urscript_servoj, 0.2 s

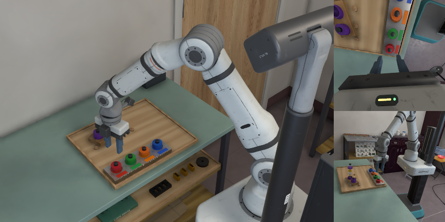R joints -32 31 104 0 45 102, 508 277 138, 0 0 -100, -94 -34 0, 40. Torso joints 500. Base. Camera -476 750 1161, 64 -45 -63, -57 -82 0
servoj([-0.5552, 0.5355, 1.8166, -0.0039, 0.7854, 1.7853])
rq_move(162)
set_torso([0.500])
set_base([0.000, 0.000, 0.0000])

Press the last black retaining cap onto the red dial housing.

servoj([-0.5549, 0.4910, 1.7939, -0.0036, 0.8566, 1.7848])
rq_move(116)
